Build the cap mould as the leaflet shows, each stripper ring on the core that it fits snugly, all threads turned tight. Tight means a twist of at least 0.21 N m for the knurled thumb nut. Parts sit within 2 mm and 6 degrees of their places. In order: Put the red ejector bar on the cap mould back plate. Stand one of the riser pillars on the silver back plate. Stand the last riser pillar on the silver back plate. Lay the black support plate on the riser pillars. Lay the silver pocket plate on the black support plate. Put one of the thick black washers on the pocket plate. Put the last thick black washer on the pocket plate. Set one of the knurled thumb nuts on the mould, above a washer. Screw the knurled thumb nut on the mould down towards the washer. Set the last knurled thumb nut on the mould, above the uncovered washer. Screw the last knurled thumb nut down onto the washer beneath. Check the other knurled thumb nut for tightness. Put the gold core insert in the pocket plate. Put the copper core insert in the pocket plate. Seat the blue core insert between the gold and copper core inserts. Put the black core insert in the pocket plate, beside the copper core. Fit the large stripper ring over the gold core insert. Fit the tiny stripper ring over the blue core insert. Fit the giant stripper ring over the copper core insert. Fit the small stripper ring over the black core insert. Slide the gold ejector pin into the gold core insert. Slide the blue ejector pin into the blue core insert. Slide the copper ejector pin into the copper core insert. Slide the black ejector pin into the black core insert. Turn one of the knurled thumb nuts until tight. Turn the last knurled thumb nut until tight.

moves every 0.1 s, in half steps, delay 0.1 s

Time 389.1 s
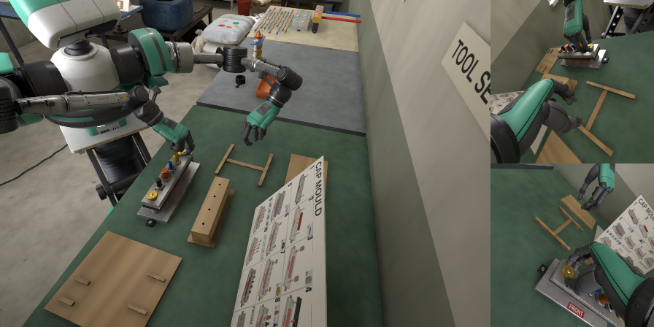C544 R454650423501600500598499478019t512530624i525566626m506563624r490543556l478542551e382572363 L515639429499600501580500560031t515476625i524430626m507430626r490460566l479461560e496607510

R500500504500534500500t516529488
R500498504500532500500
R500498504500522500500
hold
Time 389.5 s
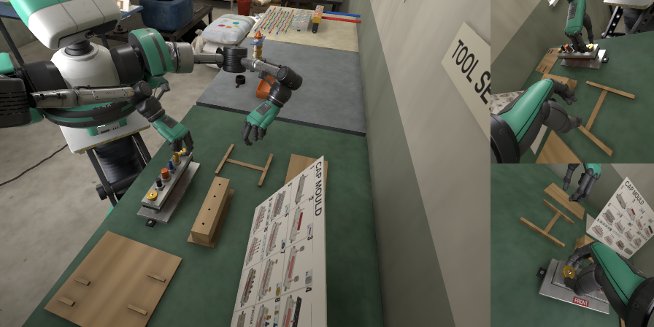C544 R454650423501600500590499457021t516529624i525565625m506565624r490543556l478542551e386572367 L516639429499600501580501560031t515476625i524430626m507430626r490460566l479461560e496607510

hold
Rt509523492i497487496m499489496
Rt496506499i499496499m500496499
Rt492497500i500501500m500501500
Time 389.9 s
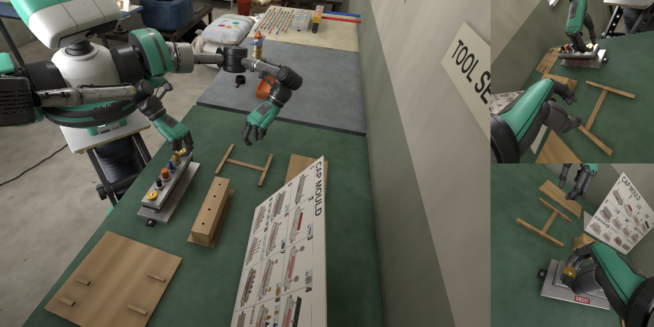C544 R454650424501600500590499456018t525531624i525564625m506565624r490543556l478542551e386572367 L516639429499600500580501560031t515476625i524430626m507430626r490460566l479461560e496607510

Rt493497500i500502500m501501500
Rt494497500i500503500m500502500
Rt497498500i500503500m500502500
Rt498494500i500506500m500506500r500499501l500499501
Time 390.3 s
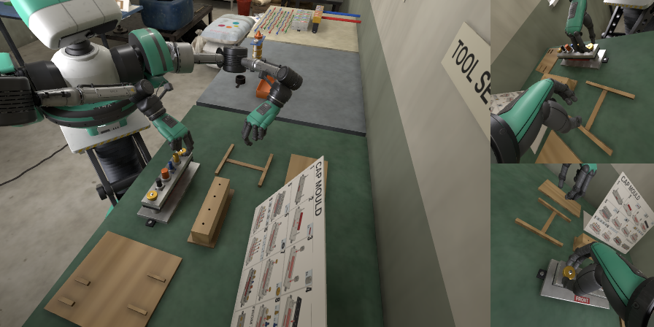C544 R454649423501600500589499455026t518526624i525567626m506568625r490543556l478542551e386572367 L516639429499600501580501560031t515476625i524430626m507430626r490460566l479461560e496607510

Rt498494500i499505500r500499502l500499504
Rt498496500i499503500m500503500r500498506l500499503
Ri499500500r500499504l501499505
R500500500500494500500t499498500i499502500m500502500l501499504
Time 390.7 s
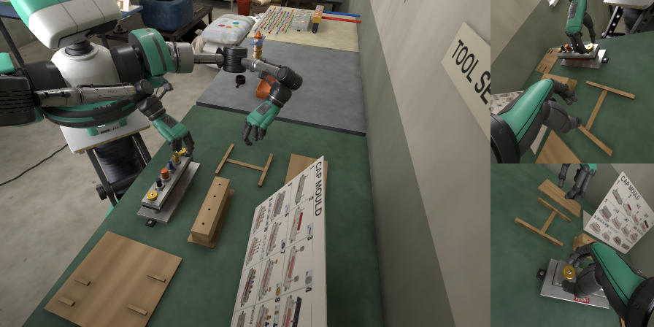C544 R454649423501600500589499455036t515521624i525572626m506573625r490541560l478540554e386572367 L516639429499600501580501560031t515476625i524430626m507430626r490460566l479461560e496607510

R500500500500466500500r500498503l500500503e477500480
R499500498501434502500r500498503l500500502
R499500498500418500500r500499503e446504458
R499500498502416499500
